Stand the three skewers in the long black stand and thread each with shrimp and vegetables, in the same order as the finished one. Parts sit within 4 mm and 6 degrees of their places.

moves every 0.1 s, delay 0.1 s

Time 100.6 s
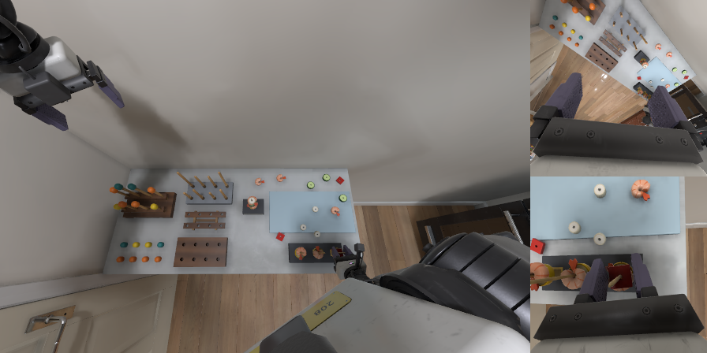C569 R575704252491574567599500513039e641623247 L418574313500600499587500550094e394541236 E470569

hold
hold
R500488499
R500476498
R501463497
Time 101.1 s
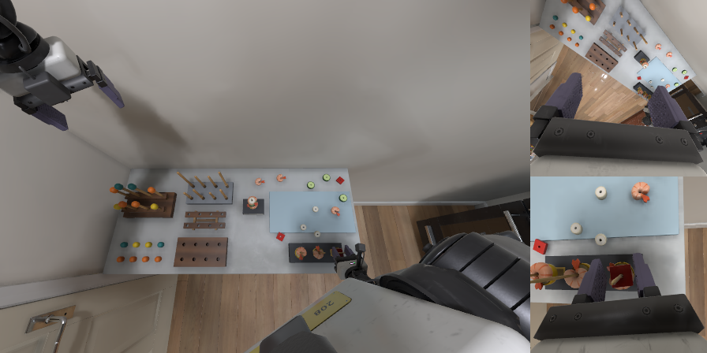C569 R574700252491574566599500513039e641622248 L418574313500600499587500550094e394541236 E470569

R499454498
R488455502501503501500
R474463507503507502500
R460476512505510503500
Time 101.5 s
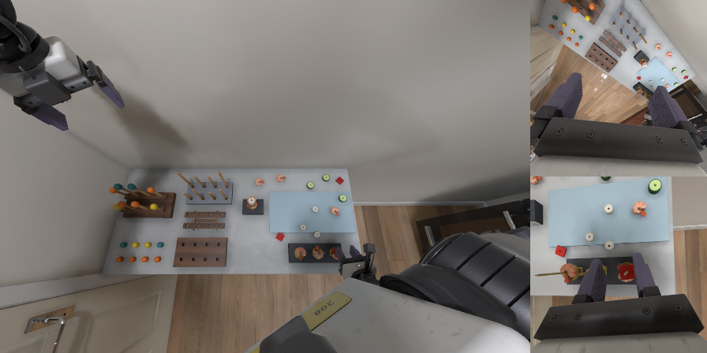C569 R571683252493574567599501510039e645616249 L418574313500600499587500550094e393541236 E470569

R452487515505512503500
R449495517505512503500e458548478
R449499517505512503500e451547481
R450506517506513503500e446544482
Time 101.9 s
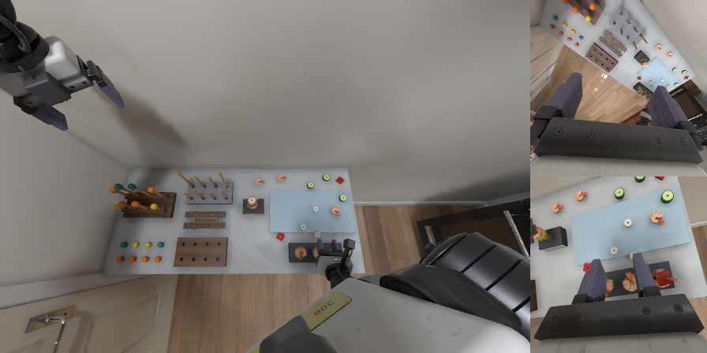C569 R552678258501569573600505494039e633632240 L418574313500600499587500550094e394540236 E470569

R451513515505514503500
R456522514505514502500e444532477
R461530513505514502500e446524473
R468538509504513503500
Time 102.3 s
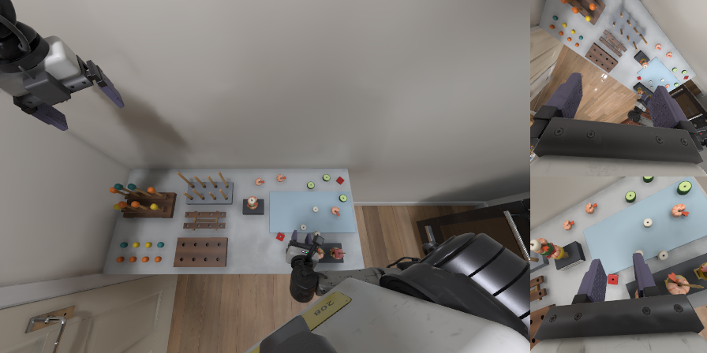C569 R532685265515563576596509474039e610648232 L418574313500600499587500550094e394540236 E470569

R474544507504512503500
R481547506503510502500
R486547503502508501500
R493539502501505501500
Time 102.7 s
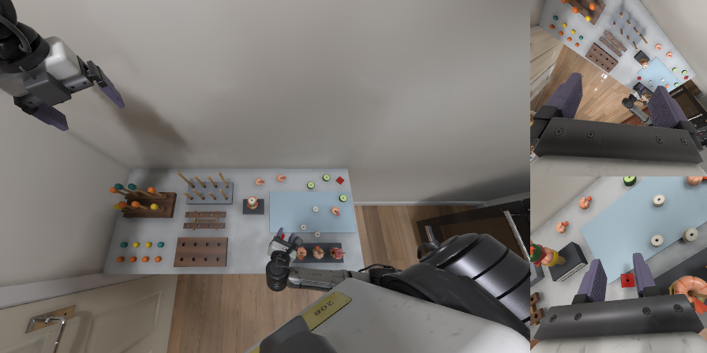C569 R521703268526559576590514459039e590655226 L418574313500600499587500550094e394541236 E470569

R498529501
R500515500
R500505499499500500500
hold
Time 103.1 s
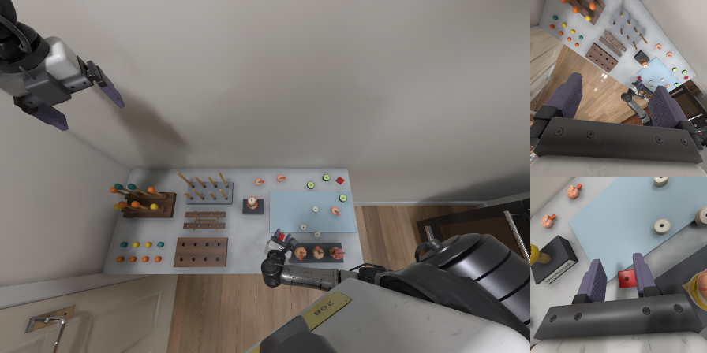C569 R520714268528559576589515456039e583657226 L418574313500600499587500550094e394541236 E470569

hold
R501508501499500500500
R500516501498500499500
R500520500498501499500
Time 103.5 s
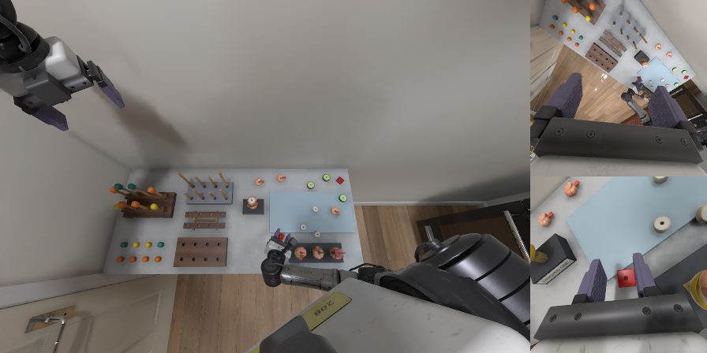C569 R520715268528560575589514456039e583657226 L418574313500600499587500550094e394541236 E470569

R499519500498501499497
R500517499
R500514500
R501508500
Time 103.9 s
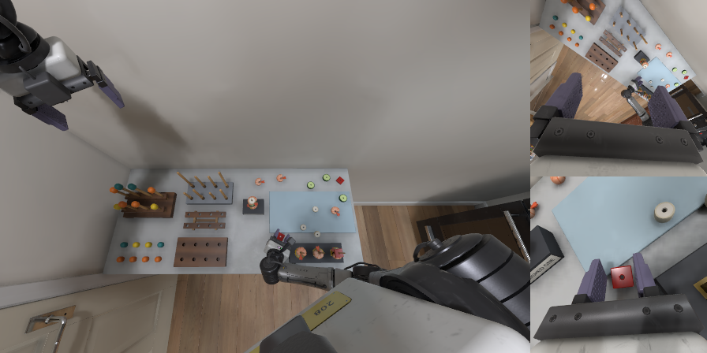C569 R520723268530561573588512454039e579657227 L418574313500600499587500550094e394541236 E470569

R500503500
R500500500500500500497
hold
R500499500500500500497
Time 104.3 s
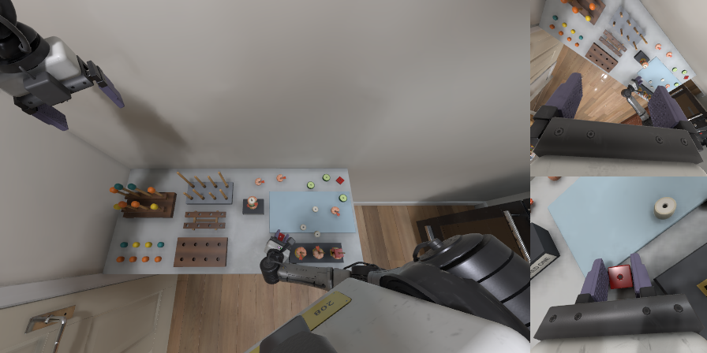C569 R520725268530561573588512454033e578657227 L418574313500600499587500550094e394541236 E470569

hold
R500500500500500500497
hold
hold
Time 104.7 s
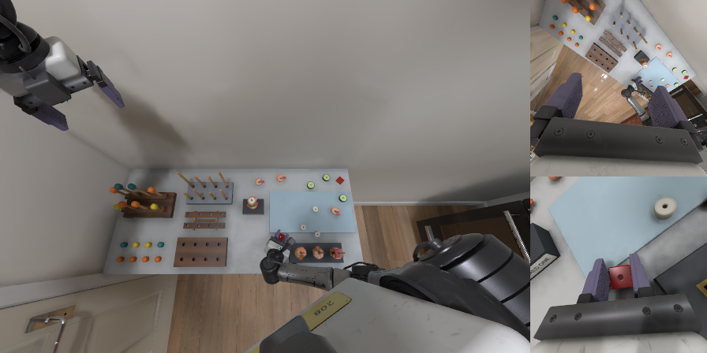C569 R520725268530561573588512454031e578657227 L418574313500600499587500550094e394541236 E470569

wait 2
R500490500
R500478500
R502465499
R504456498499500500500
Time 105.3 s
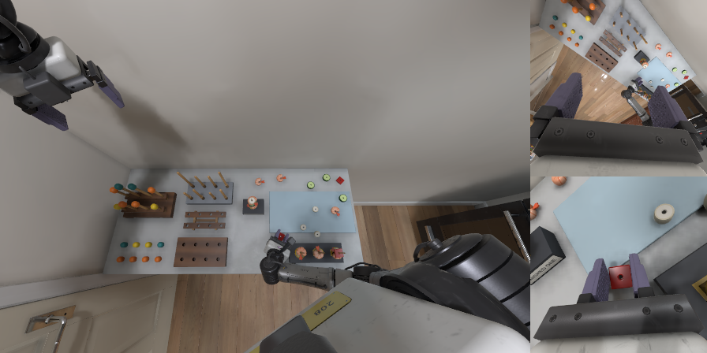C569 R520720268530561573588512454031e580657227 L418574313500600499587500550094e394541236 E470569

R508452496498500500500
R514452495498500499500
R520454492497499499500e527491487
R525456489495499499500e528487476
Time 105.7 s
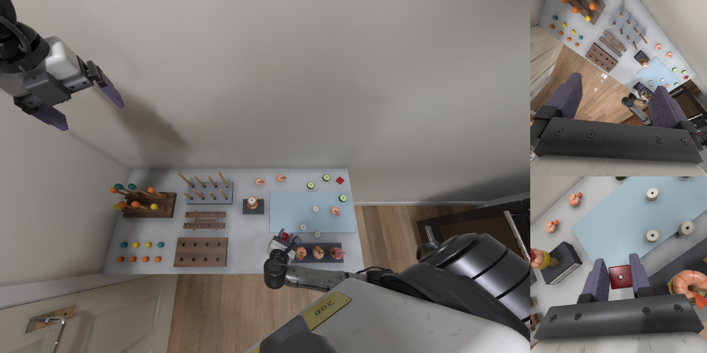C569 R523701267530563572588511454031e589655224 L418574313500600499587500550094e394541236 E470569

R529458487495500499500e526483465
R532462487495500499500e525479460
R537470485494500499500e529474463
R543479482494500499500
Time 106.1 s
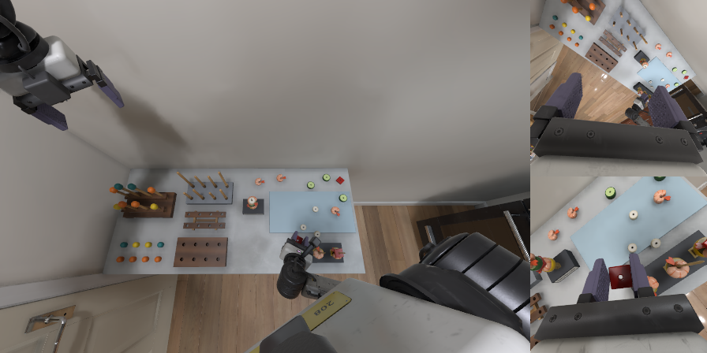C568 R533681264529568567589506455031e599646214 L416572315500600499586500550094e392539238 E470569

R545490481495500499500
R544500482495500498500
R531510487
R517514492498501500500
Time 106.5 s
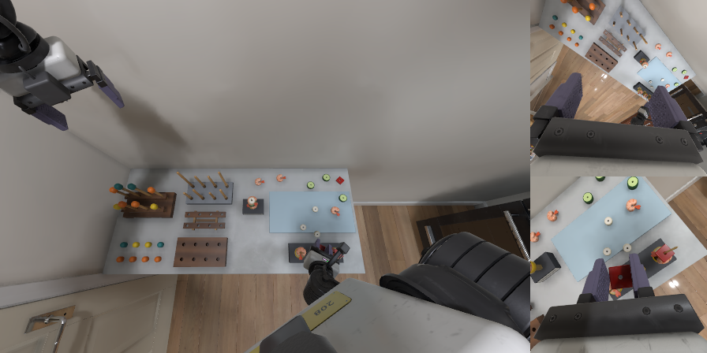C569 R553678254530573561589501455031e618636204 L418574313500600499587500550094e394541236 E470569

R507510497499501500500
R502504499
hold
hold
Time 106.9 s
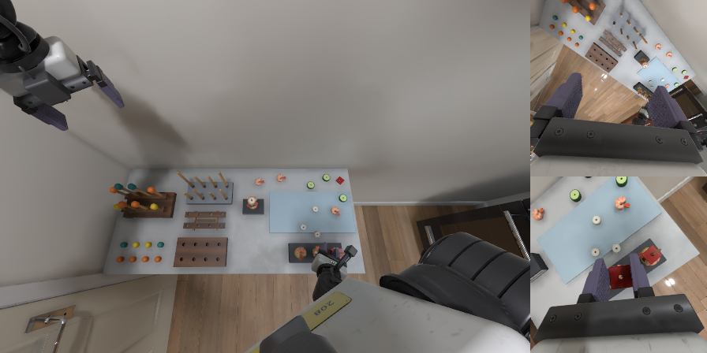C569 R558682252531574559589500454031e622633205 L418574313500600499587500550094e394541236 E470569

R499506500
R499513499
R499519499
R500522500
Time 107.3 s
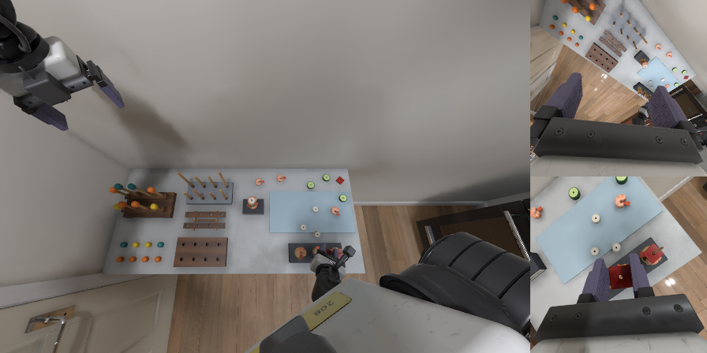C569 R558684252531574559589500454031e621633205 L418574313500600499587500550094e394541236 E470569

R500529500
R500534500
R500532500
R500524500500500500509
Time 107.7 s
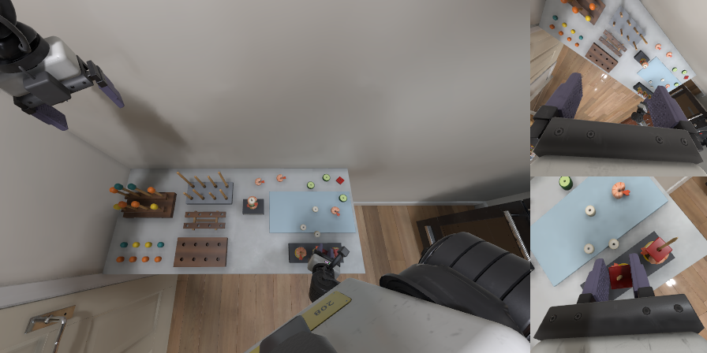C569 R558695252531574560589500454031e618636206 L418574313500600499587500550094e394541236 E470569

R500513499
R500505499
hold
hold
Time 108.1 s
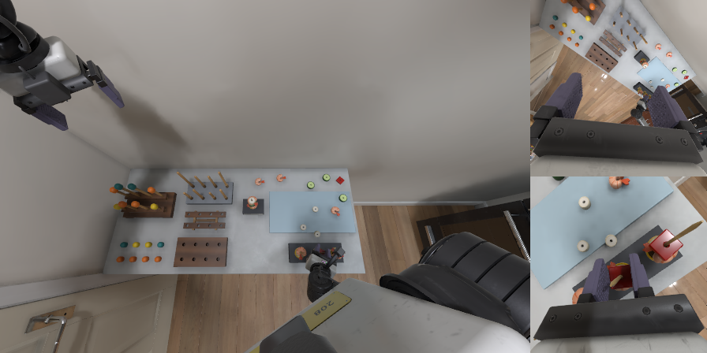C569 R558703252531574560589500454034e617638207 L418574313500600499587500550094e394540236 E470569

hold
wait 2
R500488499
R499474499
R501460501
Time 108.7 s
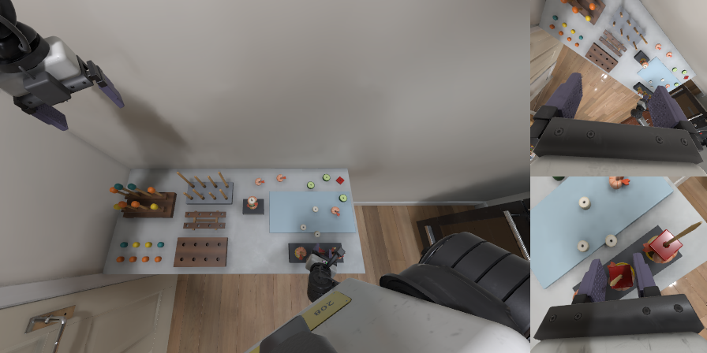C569 R558703252531574560589500454040e617637207 L418574313500600499587500550094e394541236 E470569

R504455508500501500500
R512468525500503500500
R519488541500505500500
R524503550501505500500
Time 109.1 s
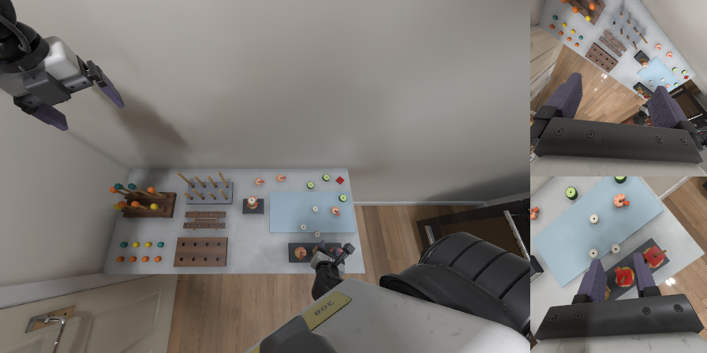C569 R560686256532575558588500452040e621634207 L418574313500600499587500550094e394541236 E470569

R525511550501505500500
R525514550500506500500
R524514550500506500500
R524514550500506500500
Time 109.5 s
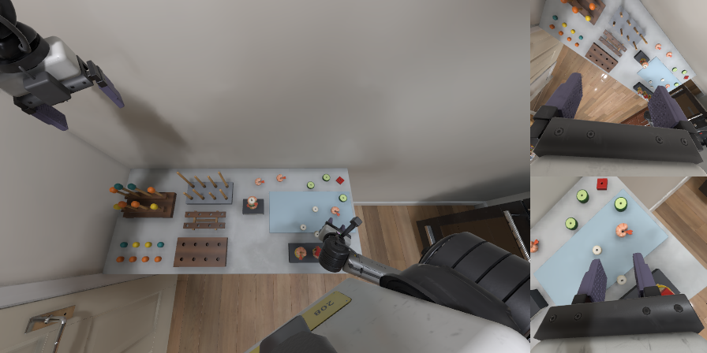C569 R570690277537574556584500445040e625635218 L418574313500600499587500550094e394541236 E470569

R524514550500505500500
R524514550500505500500
R524514549500505500500
R524514549500506500500
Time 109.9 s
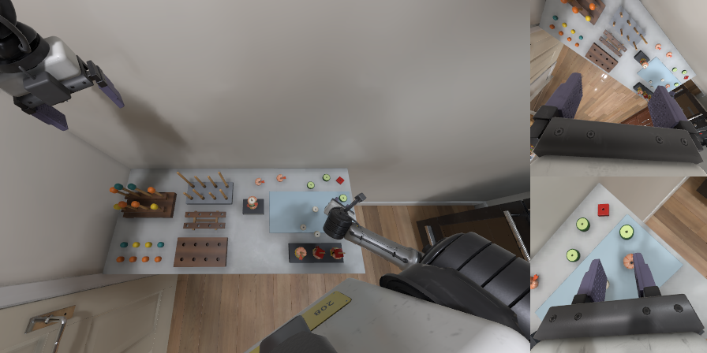C569 R580696299541574553579500439040e626637231 L418574313500600499587500550094e394541236 E470569

R524514549500506500500
R524514550500506500500
R524514549500505500500
R522519546500505500500
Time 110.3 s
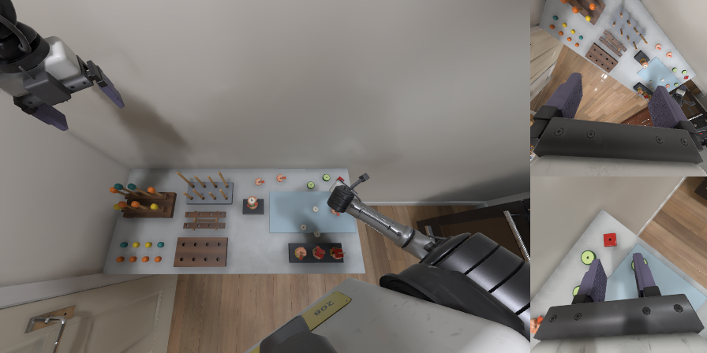C569 R591702320546574549573500432040e625639244 L418574313500600499587500550094e394541236 E470569

R519525539500504500500
R512527525500503500500
R505524511
R500516501
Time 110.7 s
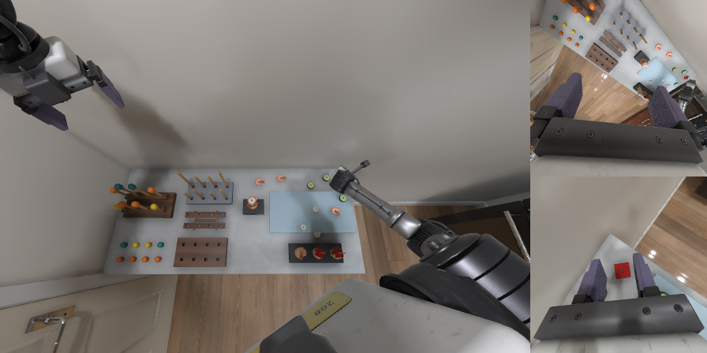C569 R599711337549574546569500427040e619642255 L418574313500600499587500550094e394541236 E470569

hold
hold
hold
R501508500
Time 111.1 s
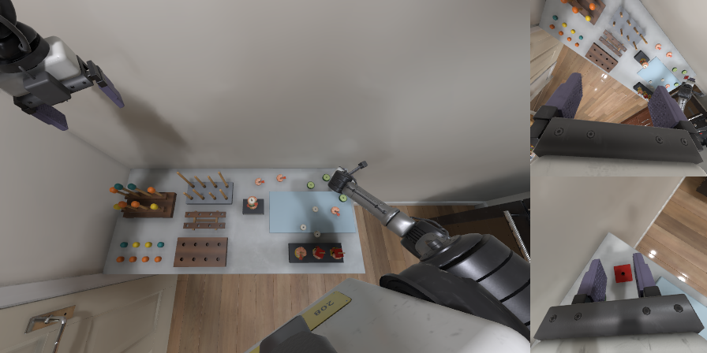C569 R599715337549574546569500427040e617643256 L418574313500600499587500550094e394540236 E470569

R501516501500499500500
R500520501
R500519501500499500497
R500517500
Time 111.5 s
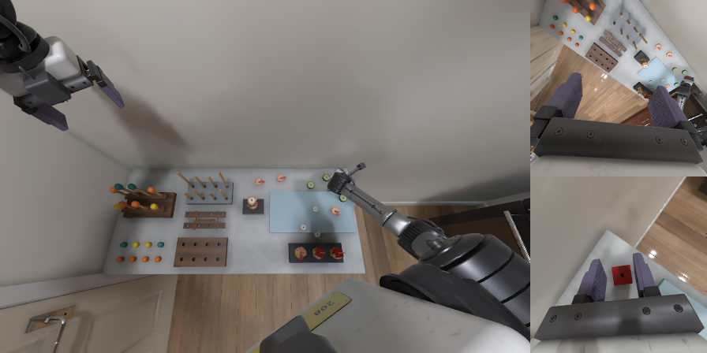C569 R599721337548574546569500428040e614644257 L418574313500600499587500550094e394541236 E470569

R499514499
R499508500
hold
R501500500500500500497
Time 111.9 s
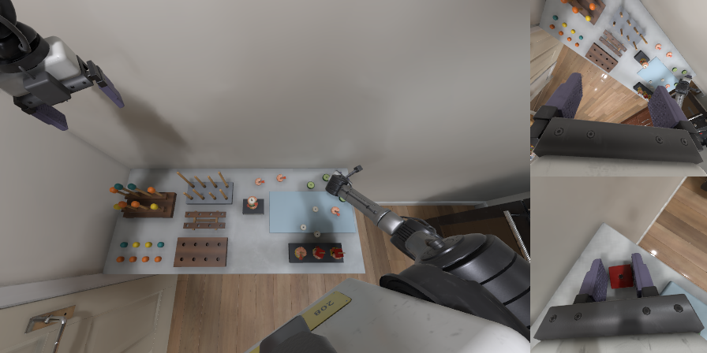C569 R599727337548574547570500428037e611646258 L418574313500600499587500550094e394541236 E470569

hold
R500500499500500500497
hold
R500500500500500500497
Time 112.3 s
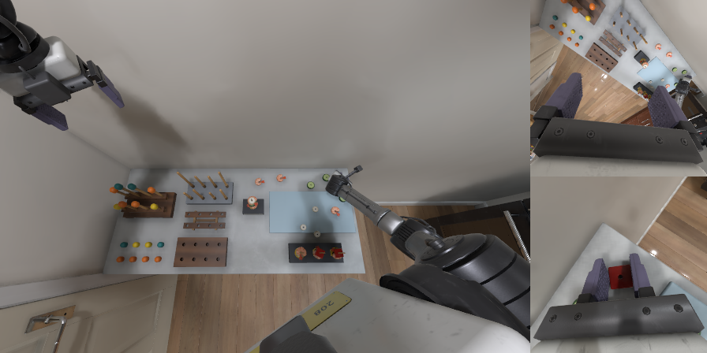C569 R599727337548574547570500428031e611646258 L418574313500600499587500550094e394541236 E470569

hold
hold
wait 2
R499488499
R496476495500499500500
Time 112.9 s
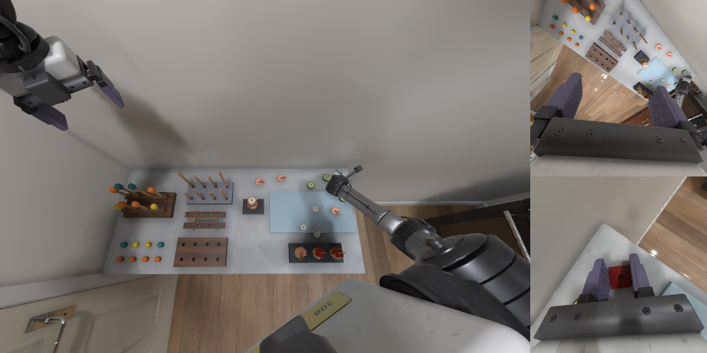C569 R599726337548574547570500428031e611646258 L418574313500600499587500550094e394541236 E470569

R489470484500497500500e517493482
R479471471500496500500
R472475461500495500500
R470478458500494500500
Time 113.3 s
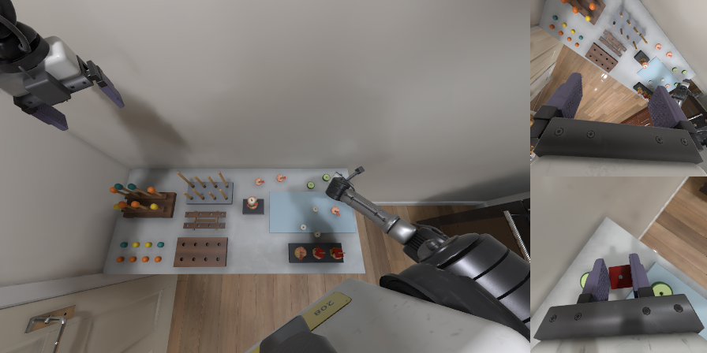C569 R594715331546574548572500431031e617644251 L418574313500600499587500550094e394541236 E470569

R469480456500493500500
R469481456500493500500
R469481456500494500500
R468481456500494500500
